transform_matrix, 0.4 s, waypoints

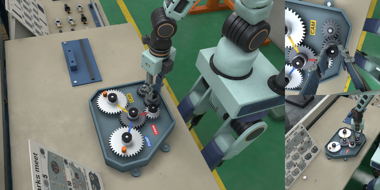R 299 -32 101, 0 0 -100, -91 -41 1, 31. Base. Camera 605 551 828, -27 -60 -75, -94 34 7
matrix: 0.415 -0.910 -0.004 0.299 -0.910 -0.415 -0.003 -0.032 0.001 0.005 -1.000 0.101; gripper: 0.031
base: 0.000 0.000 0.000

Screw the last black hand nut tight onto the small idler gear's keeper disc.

matrix: 0.416 -0.909 0.002 0.299 -0.909 -0.416 -0.001 -0.031 0.002 -0.001 -1.000 0.101; gripper: 0.045
